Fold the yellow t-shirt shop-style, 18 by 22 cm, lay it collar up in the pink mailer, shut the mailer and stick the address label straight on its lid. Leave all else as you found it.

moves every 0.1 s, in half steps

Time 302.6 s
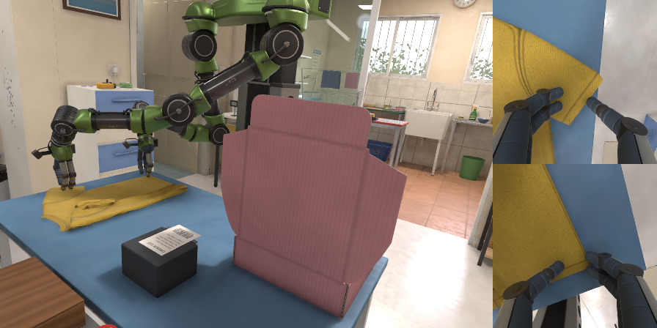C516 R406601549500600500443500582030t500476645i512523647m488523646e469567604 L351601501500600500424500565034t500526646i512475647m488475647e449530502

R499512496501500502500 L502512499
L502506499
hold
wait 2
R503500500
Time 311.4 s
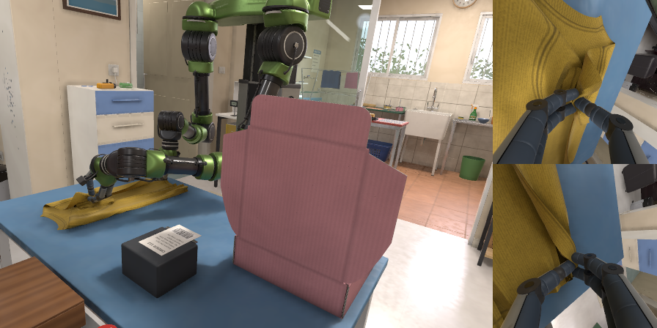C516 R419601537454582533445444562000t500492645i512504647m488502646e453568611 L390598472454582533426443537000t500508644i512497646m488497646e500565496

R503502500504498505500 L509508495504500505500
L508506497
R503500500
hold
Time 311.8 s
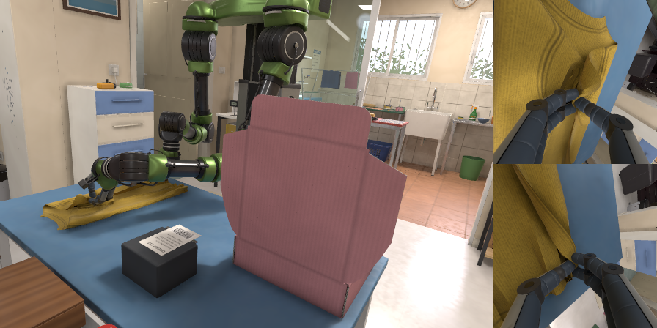C516 R419601537452581534445443561000t500492645i512504647m488502646e452568611 L391599471452581534427442536000t500508644i512497646m488497646e501565496

hold
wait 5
R500500503 L498500504
R498500504 L497500505
R497500505 L492500506
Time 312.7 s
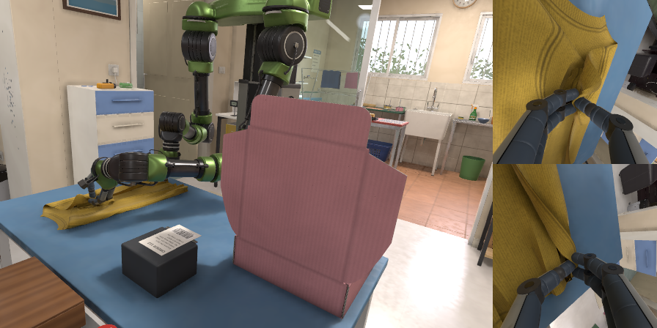C516 R419601538453581534445443561000t500492645i512504647m488502646e452568611 L391599472453581534427442536000t500508644i512497646m488497646e501565496

R495500504 L492500506
R494500505 L491500507
R494500505 L492502509
R495500507 L492502509
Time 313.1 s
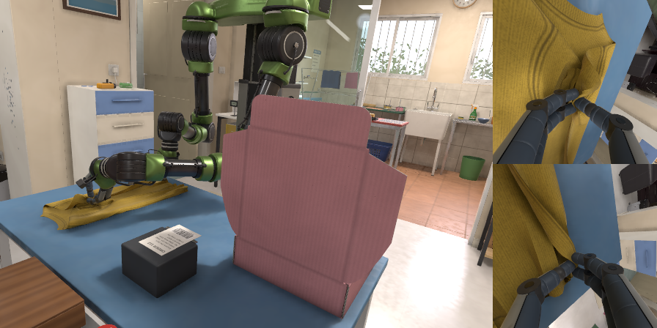C516 R418602538453581534445443561000t500492645i512504647m488502646e453568612 L389599473452581534427442536000t500508644i512497646m488497646e500565496

R497500505 L492502509
R497500505 L491500507
L492500506
hold
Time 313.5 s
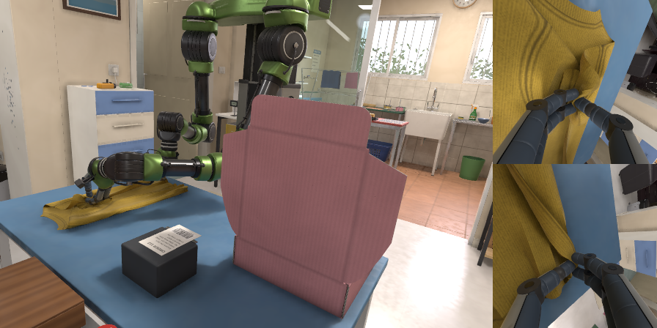C516 R417602539453581534445443561000t500492645i512504647m488502646e453568612 L387600474453581534427442536000t500508644i512497646m488497646e499565496

hold
hold
R501498502t500529481i500475485 L501496502t500471482i500524486m500523487
Rt500519489i500485491m500489493 Lt500481489i500514492m500513492
R501496502t500499498i500505498m500508499 L501496502t500501498i500494498m500494498
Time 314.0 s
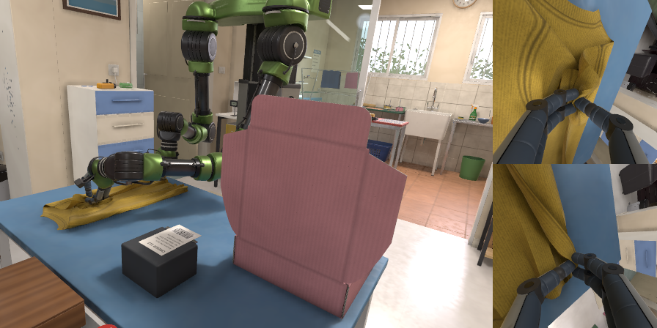C516 R417601539453581534445443561000t500492644i512504647m488503645e453568612 L387599474453581534427442536000t500508644i512497646m488496646e499565496

Rt500484501i500520500m500518501 L503496500t500516501i500480500m500480500
R501496502t500480501i500522500m500523501 Lt500520502i500477501m500478501
R500496500t500482502i500519501m500520502 L503496500i500481501m500481501
R500496500i500508500m500510501 L501496502t500507501i500491501m500492501
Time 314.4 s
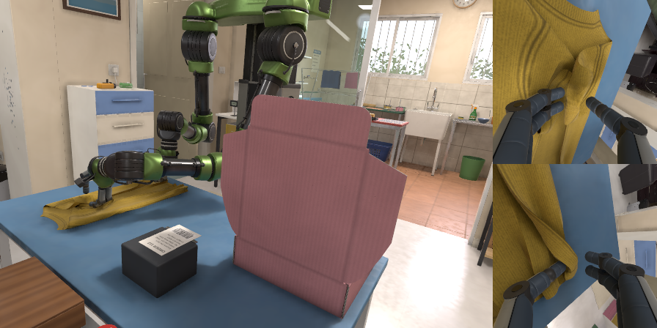C516 R417601539453581534445443561030t500477644i512525646m488524646e453568612 L387599474452581534427442536034t500526645i512475646m488475646e499565496

Rt500492501m500503500 L501496502i500498500
R501498502t500493502 L500496500
R501498502t500493502 L500496500
R501498502 L500494500
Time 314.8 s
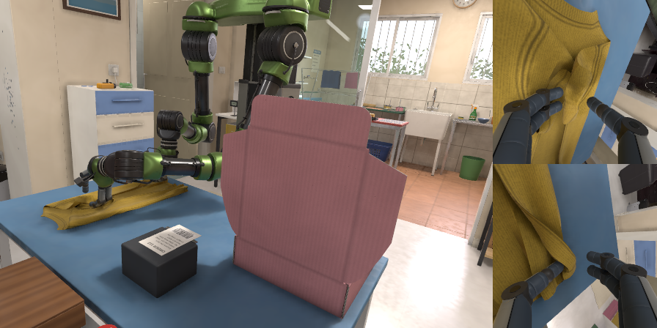C516 R417600539453581534445443561034t500475645i512526646m488525646e453568612 L387598474453581534427442536035t500527646i512475647m488474647e499565496

R501498502
R503496500t500494501 L501494502
R504494499 L503494500
R506492498 L503492500
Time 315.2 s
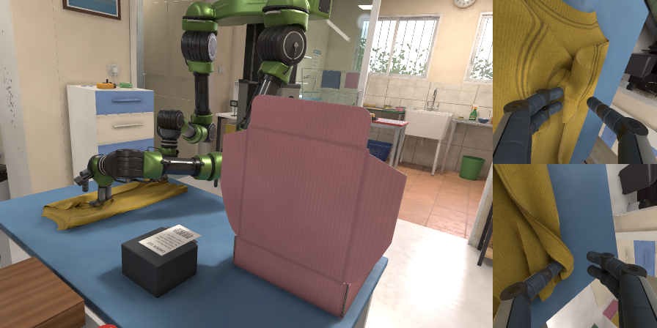C516 R417599539453581534445443561037t500472646i512526646m488525646e453568612 L387598474453581534427442536035t500527646i512475647m488474647e499565496

R506490498t500497501 L504490499
R505488496 L504486499
R505486496t500500501 L504484499
R508482497t500503499 L506482498
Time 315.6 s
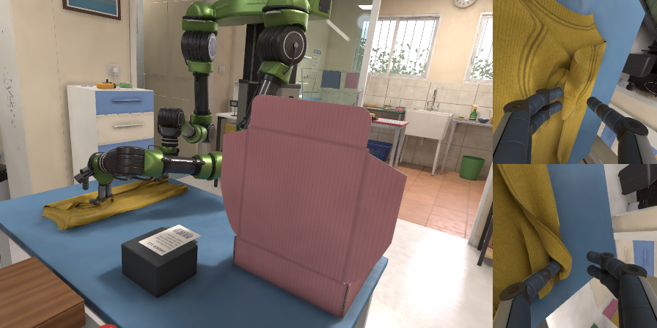C516 R418597538453581534445443561039t500469647i512526646m488525646e452568610 L388595474452581534427442536035t500527646i512475647m488474647e499565496

R508482497t500504499 L508482497
R508480497t500504499 L511480494
R508482497 L511478494
R506482495495504497500 L512478493498498494500
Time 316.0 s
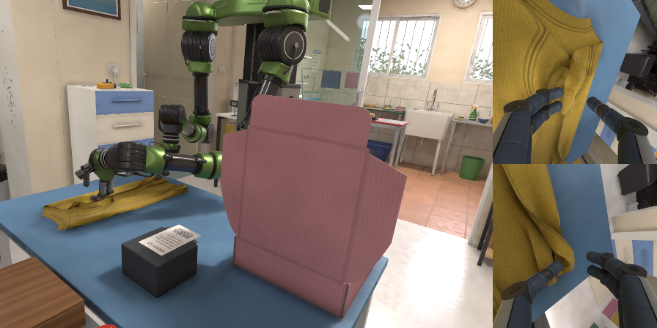C516 R419594538452581534445443561035t500473646i512526646m488525646e452569609 L389593473452581534427442536035t500527646i512475647m488474647e500565496

R505482496488510491500 L514476492493496488500
R502482496483514488500 L516474488489496483500
R502482496480516485500 L517472486487494480500
R499484493479516483500 L520472484487494477500
